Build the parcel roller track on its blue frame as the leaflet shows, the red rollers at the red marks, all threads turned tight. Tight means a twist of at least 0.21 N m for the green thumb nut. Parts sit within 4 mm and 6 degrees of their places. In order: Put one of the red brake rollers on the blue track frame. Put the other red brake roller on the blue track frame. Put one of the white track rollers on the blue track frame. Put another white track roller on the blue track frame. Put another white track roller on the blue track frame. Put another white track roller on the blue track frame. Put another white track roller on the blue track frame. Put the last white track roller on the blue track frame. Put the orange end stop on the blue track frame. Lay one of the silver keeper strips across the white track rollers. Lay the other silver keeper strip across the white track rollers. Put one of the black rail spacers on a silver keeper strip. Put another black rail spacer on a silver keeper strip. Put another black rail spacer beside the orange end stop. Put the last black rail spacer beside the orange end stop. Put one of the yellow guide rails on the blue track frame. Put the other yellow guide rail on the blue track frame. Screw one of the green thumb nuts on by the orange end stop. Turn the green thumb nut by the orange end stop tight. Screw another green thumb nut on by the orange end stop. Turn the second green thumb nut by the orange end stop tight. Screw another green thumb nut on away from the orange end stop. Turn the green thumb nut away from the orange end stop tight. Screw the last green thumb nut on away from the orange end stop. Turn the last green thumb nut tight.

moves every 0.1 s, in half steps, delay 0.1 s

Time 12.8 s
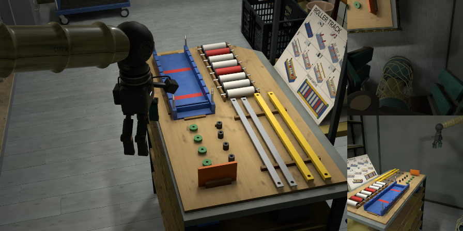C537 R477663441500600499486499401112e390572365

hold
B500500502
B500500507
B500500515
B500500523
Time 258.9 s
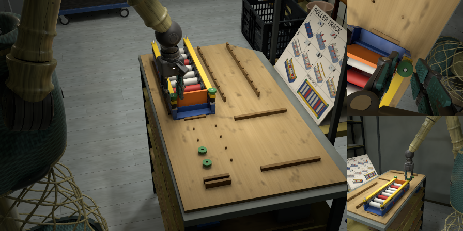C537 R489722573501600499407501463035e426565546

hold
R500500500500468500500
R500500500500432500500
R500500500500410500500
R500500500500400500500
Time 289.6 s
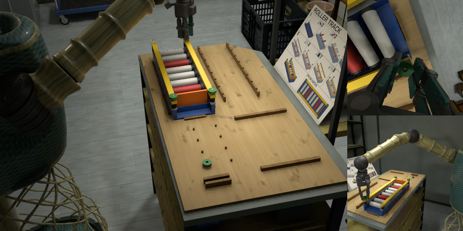C537 R501723689501600499547501588025e480626577

R500504500
hold
hold
R500502500500534500500
R500502500502570499500e482484509
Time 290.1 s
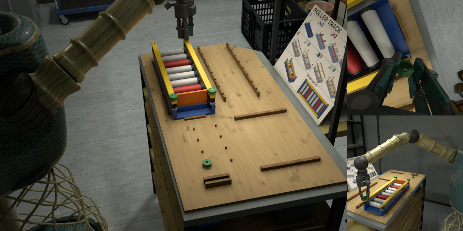C537 R501723689501600499555501583025e479625578

R498502501502588499500
R500502500500594500500
R498502501499598498500
R498502501499600498500e466476517
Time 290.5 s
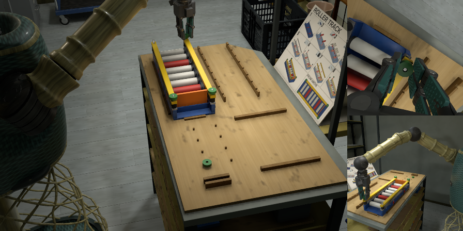C537 R501723689501600499596500529025e472620582

R498502501500600500500
R499502498500598500500
R497502499499598498500
R498502501499600498500
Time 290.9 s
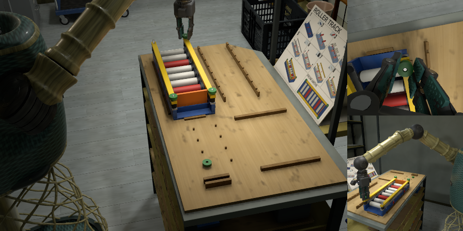C537 R501723689500600499594499465025e467617585

R498502501499596498500
R498502501499592498500e471490513
R498502501499590498500e488496507
R498502501500588500500e498500501
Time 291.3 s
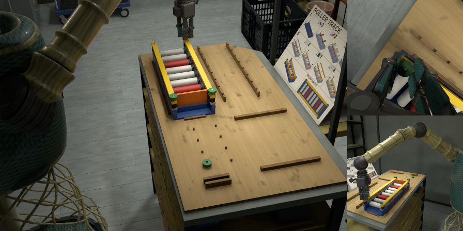C537 R501723689500600499541499409025e459614589

R498502501500590500500e493498503
R498502501500590500500e494498502
R498502501500588500500e502500499
R498502501500588500500e500500500
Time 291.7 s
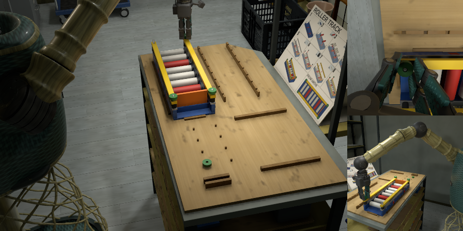C537 R501723689500600499475499403025e458613589

R498502501500586500500e502502499
R498502501500586500500e503502497
R498502501500586500500e500500500
R498502501500580500500e504500499
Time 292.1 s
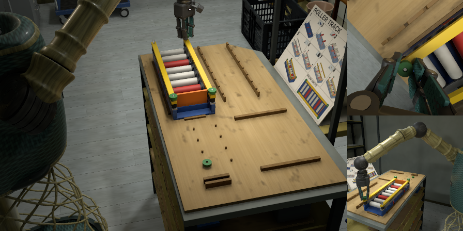C537 R501723689500600499422500438025e458613589

R498502501500572500510e516504492
R498502501500548500500e517506489
hold
hold
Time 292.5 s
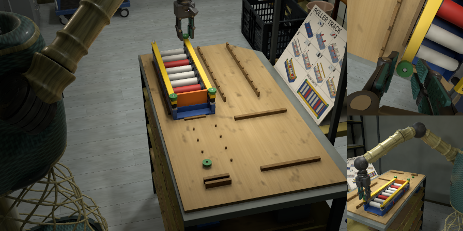C537 R501723689500600499405500469035e461614588

R498498501500498500500
R500498500500472500500
R500500500500440500500
R502500499500416500500e538516477
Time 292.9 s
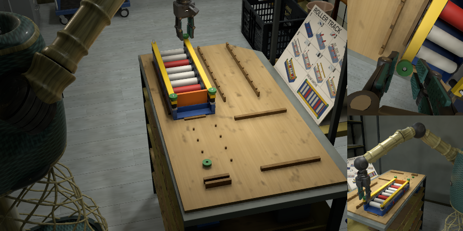C537 R501723689500600499414500449035e463615586

R500500500500402500500
R500498500500394500500e544524476
R500498500500394500500
R499500498500396500500e540528480
